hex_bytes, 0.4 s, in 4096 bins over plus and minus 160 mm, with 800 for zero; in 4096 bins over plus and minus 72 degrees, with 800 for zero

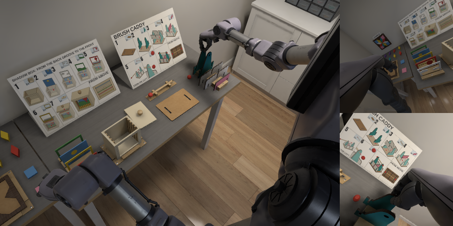R 228 845 1107, -4 100 4, -70 -6 71, 2, tips 15 37 125, 21 53 126, 5 54 125, -11 40 66, -27 37 59. L -259 737 272, 0 100 0, 86 0 -51, 96, tips 15 12 123, 26 -105 124, 5 -106 125, -16 -106 122, -40 -102 103. Base. Camera 1828, 4 79 61, 100 -5 0

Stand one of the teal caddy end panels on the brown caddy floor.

84080E6BC800800800FFF8228C87937F977F7C48007907C47FF8017DB7FF8017DB800800800800800800000800800800800800800800800800800800800800800800800800800
